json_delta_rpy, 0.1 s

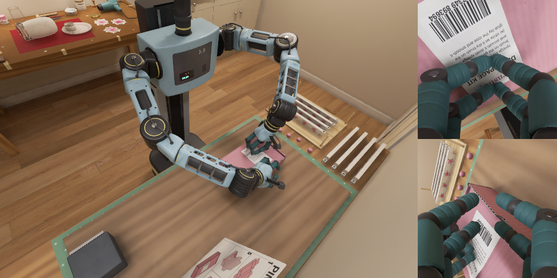R 621 -14 124, 5 85 -52, 40 -50 -77, 17, tips 19 -16 131, 19 17 131, -19 16 131, -19 -16 131. L 497 28 95, -12 -27 -96, -39 -87 30, 0, tips 19 10 130, 19 -3 127, -19 1 127, -19 14 131. Base. Camera 741 -486 782, -45 45 -77, 65 76 6

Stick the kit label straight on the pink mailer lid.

{}
